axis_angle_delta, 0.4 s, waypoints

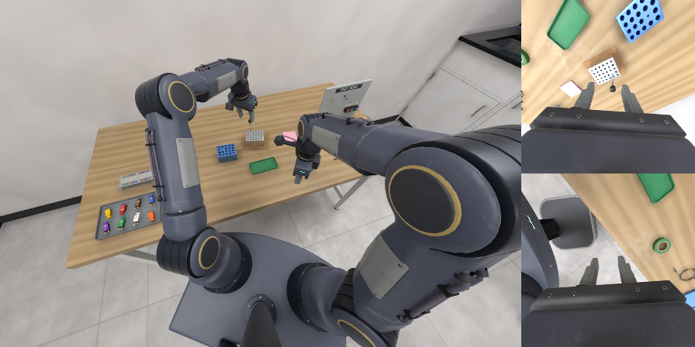R 389 -20 213, -1 0 -100, 100 -2 -1, 36. L 639 258 209, 17 -5 -98, 24 97 0, 50. Camera 40 20 738, 52 15 -84, 28 -96 0

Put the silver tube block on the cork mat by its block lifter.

right position: 0.0 0.0 0.0; rotation: 0.13 -0.64 0.76 0.1
left position: -1.8 -0.2 1.8; rotation: -0.43 0.85 -0.30 0.3
